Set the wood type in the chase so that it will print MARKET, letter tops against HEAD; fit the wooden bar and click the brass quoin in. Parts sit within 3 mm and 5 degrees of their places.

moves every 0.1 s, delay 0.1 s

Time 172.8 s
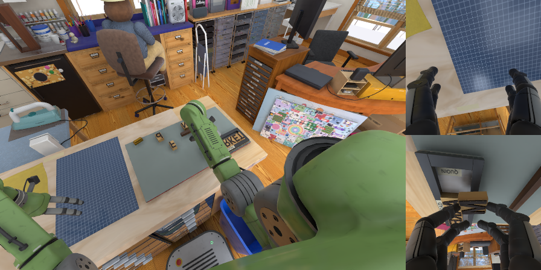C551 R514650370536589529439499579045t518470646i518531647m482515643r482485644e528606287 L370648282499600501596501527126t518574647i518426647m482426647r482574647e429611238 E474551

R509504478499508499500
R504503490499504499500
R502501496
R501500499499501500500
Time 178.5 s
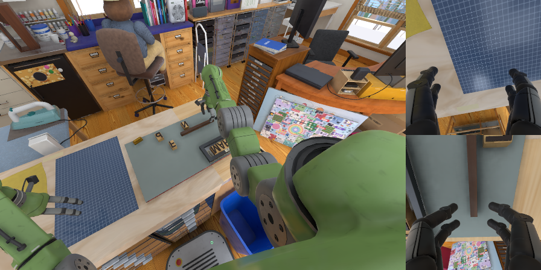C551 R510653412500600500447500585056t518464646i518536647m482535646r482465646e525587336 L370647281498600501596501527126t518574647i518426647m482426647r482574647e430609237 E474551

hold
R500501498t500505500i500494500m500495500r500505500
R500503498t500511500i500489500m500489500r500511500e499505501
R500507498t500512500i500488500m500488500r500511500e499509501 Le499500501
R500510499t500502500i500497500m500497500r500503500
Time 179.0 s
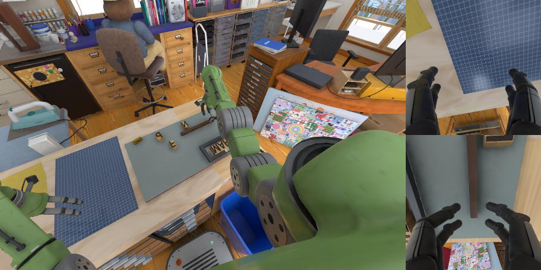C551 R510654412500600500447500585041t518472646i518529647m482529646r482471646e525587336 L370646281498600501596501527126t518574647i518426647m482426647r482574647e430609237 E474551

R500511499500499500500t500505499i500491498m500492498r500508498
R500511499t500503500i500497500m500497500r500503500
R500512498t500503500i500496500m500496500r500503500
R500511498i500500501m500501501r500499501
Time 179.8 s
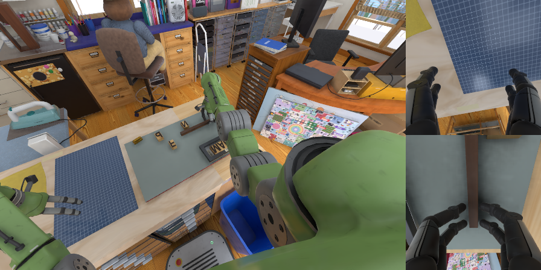C551 R509662412500600500446500584021t518481646i518517646m482518645r482481645e525592336 L370646281498600501596501527126t518574647i518426647m482426647r482574647e430608237 E474551

Ri500505501
hold
Rt500503500i500497500m500498500r500502500
Rt500506500i500495500m500495500r500504500
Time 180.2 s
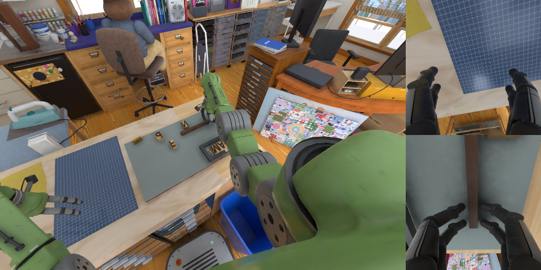C551 R509662412500600500447500584028t518478647i518522647m482521647r482478646e525592336 L370646281498600501596501527126t518574647i518426647m482426647r482574647e430608237 E474551

Ri500495500r500504500
Rt500506500i500495500m500495500r500504500
Rt500506500i500495500m500495500r500504500
Rt500501500i500498500m500495500r500504500
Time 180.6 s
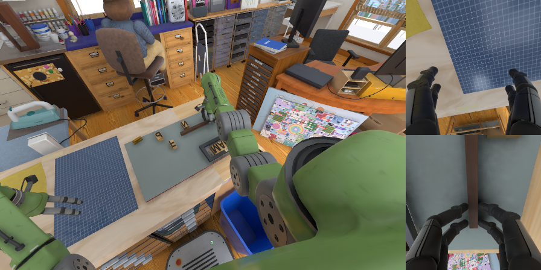C551 R509662412500600500447500584016t518484647i518516647m482516647r482483646e525592336 L370646281498600501596501527126t518574647i518426647m482426647r482574647e430608237 E474551

Ri500500499m500500499r500504500
Rt500507497i500492497m500493497r500506498
Rt500516493i500480491m500481491r500517492
Rt500523489i500469484m500470484r500528485
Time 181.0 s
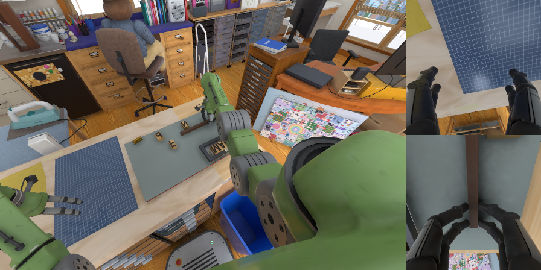C551 R509662412500600500446500584014t518486647i518516647m482515647r482485646e525592336 L370646281498600501596501527126t518574647i518426647m482426647r482574647e430608237 E474551

R501498498t500524488i500467482m500467482r500530484
R501492498m500468483
R501484498
R500476498i500468483e499493500 Le499499501
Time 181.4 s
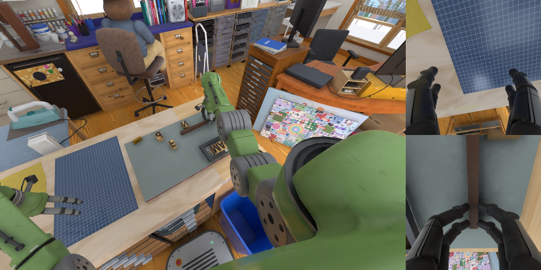C551 R510661411500600500447500585012t518487646i518514646m482514646r482486646e525592336 L370646281498600501596501527126t518574647i518426647m482426647r482574647e430608237 E474551

R500471498500498500500e499494499
R500474495500493500500e500495498
R500480492500487500500e500498495
R500489488499480500500e500503493
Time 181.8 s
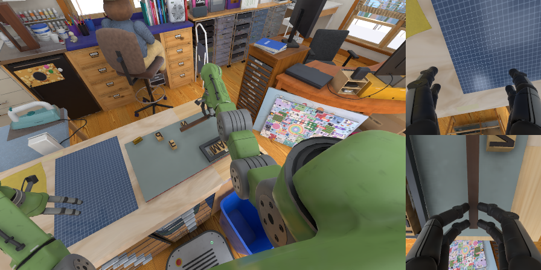C551 R509651410500600501441500580012t518487646i518514646m482514646r482486646e525590335 L370647281499600501596501527126t518574647i518426647m482426647r482574647e430608237 E474551

R500496486499475500500e500508491
R500500485499473500500e500511489
R500500484500472500500e500512490
R500499484500471500500e500511489
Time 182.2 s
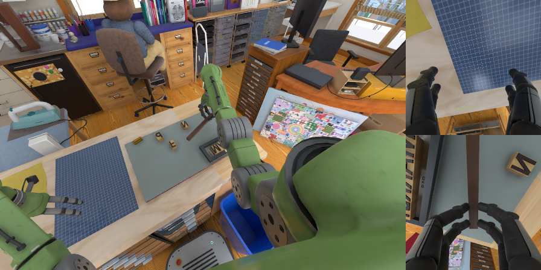C551 R509649405500600501415500553012t518487646i518514646m482514646r482486646e526594330 L370647281498600501596501527126t518574647i518426647m482426647r482574647e430609237 E474551

R499499484499471500500e500510489 L500499499
R499499484499472500500e500510490
R499500484499472500500e500510490
R500500485499471500500e500509490
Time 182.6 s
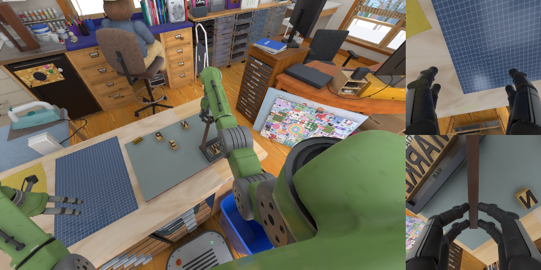C551 R509648399500600501401500513012t518487646i518514646m482514646r482486646e526599325 L370646281499600501596501527126t518574647i518426647m482426647r482574647e430608237 E474551

R500499485499471500500
R500499484500472500500
R499499484500472500500
R500499484499471500500
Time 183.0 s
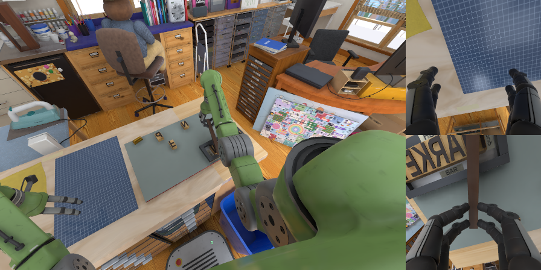C551 R509648392500600501405500470012t518487646i518514646m482514646r482486646e526603319 L370646281499600501596501527126t518574647i518426647m482426647r482574647e430608237 E474551

R500499484499471500500
R500500484499472500500
R499500485500472500500
R499500485500471500500e501503490
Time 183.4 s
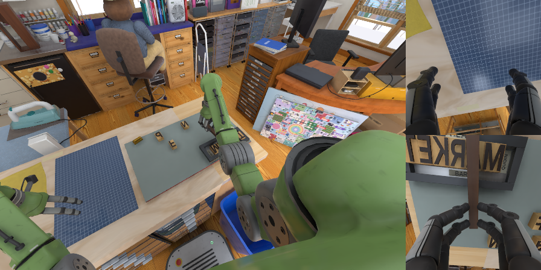C551 R508648386500600500426500433012t518487646i518514646m482514646r482486646e527607314 L370646281499600501596501527126t518574647i518426647m482426647r482574647e430608237 E474551

R500499484499471500500e501497488 Le500500501
R500499484499472499500
R500500484500472500500
R499500485500471500500
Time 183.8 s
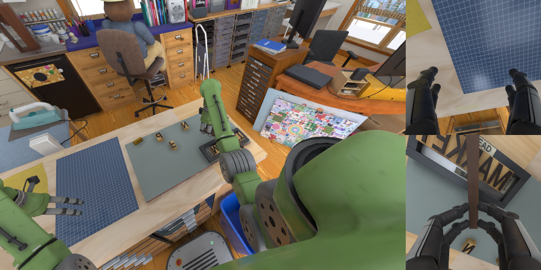C551 R508650380500600500461500408012t518487646i518514646m482514646r482486646e528609309 L370648281499600501596501527126t518574647i518426647m482426647r482574647e430610237 E474551

R500499485499471500500
R500499484499472500500
R500500484500472500500
R500502484500471500500
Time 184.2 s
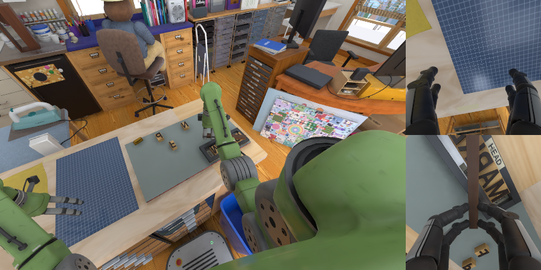C551 R507650373500600500503500400012t518487646i518514646m482514646r482486646e528612304 L370648282499600501596501527126t518574647i518426647m482426647r482574647e430610237 E474551

R500503485500472500500
R500505486500475499500
R500506488499478499500
R500505491499484500500
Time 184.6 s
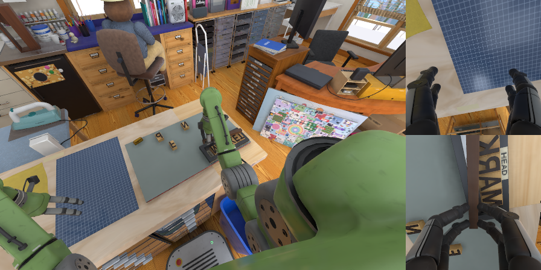C551 R507652367500600501542500409012t518487646i518514646m482514646r482486646e529616299 L370648282499600501596501527126t518574647i518426647m482426647r482574647e430610238 E474551

R500504495500491500500
R501502497500496500500
hold
Rm500470484r500530484
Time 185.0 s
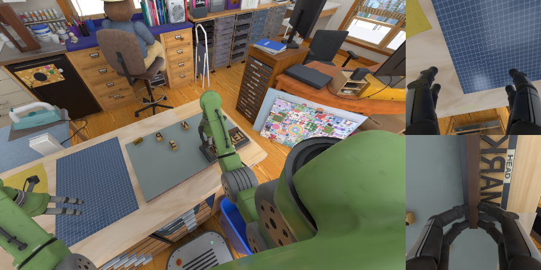C551 R507653365500600500553500415012t518487646i518514646m482514646r482486646e529618297 L370648282499600501596501527126t518574647i518426647m482426647r482574647e430610237 E474551

hold
hold
hold
R500499500
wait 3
R502499501501499500500
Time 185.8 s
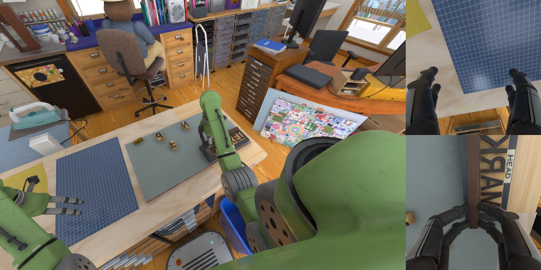C551 R507653366500600500553500415012t518487646i518514646m482514646r482486646e529618297 L370648282499600501596501527126t518574647i518426647m482426647r482574647e430610237 E474551

R502500502501498499500
R502503502
R501506500e500503501
R501508499500501500500e501503499
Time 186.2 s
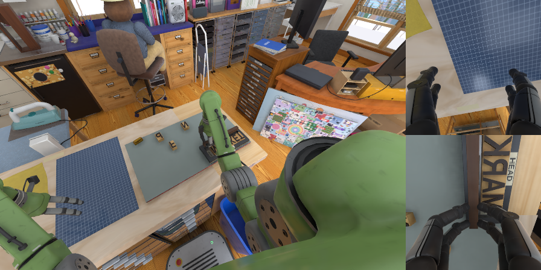C551 R507654367501600500554500416012t518487646i518514646m482514646r482486646e529619298 L370648282499600501596501527126t518574647i518426647m482426647r482574647e430610238 E474551

R500508499e501502498
R501505499e501502499
R502502498e501500498
R502501496e502499497
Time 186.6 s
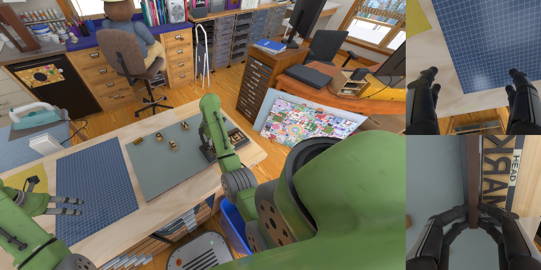C551 R507657367501600500554500416012t518487646i518514646m482514646r482486646e529620297 L370648282498600501596501527126t518574647i518426647m482426647r482574647e430610237 E474551

R503500495
R503499496500500501500
hold
R502499499499500502500
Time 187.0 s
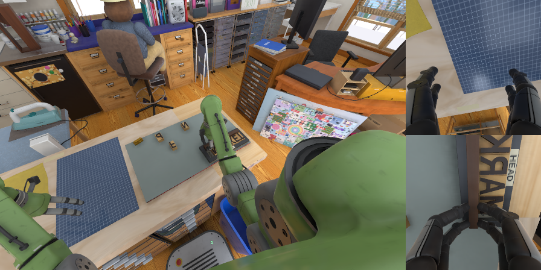C551 R508658365500600500553500416012t518487646i518514646m482514646r482486646e530620295 L370648282498600501596501527126t518574647i518426647m482426647r482574647e430610238 E474551

R502499499498500504500
R502499500498500504500
R502499500498501504500
R503499500
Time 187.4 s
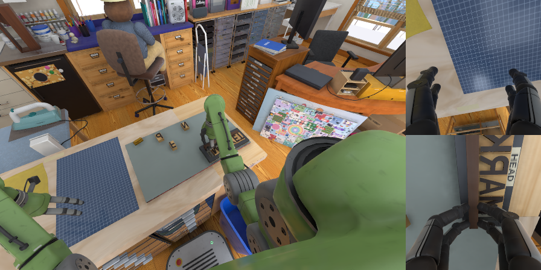C551 R509658365495600497553500415012t518487646i518514646m482514646r482486646e531620296 L370648282499600501596501527126t518574647i518426647m482426647r482574647e430610237 E474551

R503500500499500501500
hold
R502499500
R502499500
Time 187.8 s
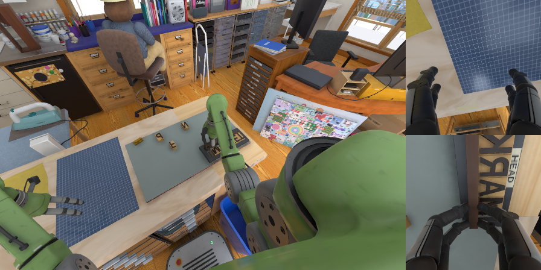C551 R509658366493600496553500415012t518487646i518514646m482514646r482486646e532619297 L370648282498600501596501527126t518574647i518426647m482426647r482574647e430610237 E474551

hold
hold
Rt500518492i500475489m500476490r500523489
Rt500506498i500491497m500492497r500508497
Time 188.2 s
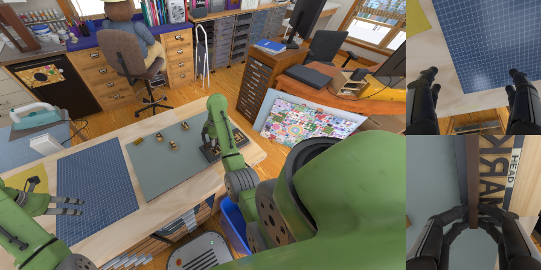C551 R509658366493600496553500415012t518487646i518514646m482514646r482486646e532619297 L370649282499600501596501527126t518574647i518426647m482426647r482574647e430610238 E474551

Rt500499500i500501500m500500499r500499500
Rt500499500m500501500r500499500
Rt500498500i500501500m500501500r500499500
Ri500501500m500501500r500498500
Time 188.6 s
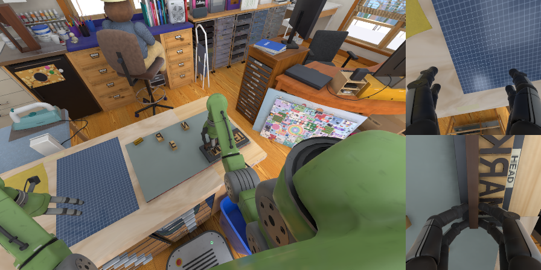C551 R510658366493600496553500415016t518484647i518517647m482516646r482484646e532619297 L370649282499600501596501527126t518574647i518426647m482426647r482574647e430610238 E474551

Rt500494500i500505500m500505500r500495500
Ri500506499m500505500r500494500
Rr500497500
Ri500502500
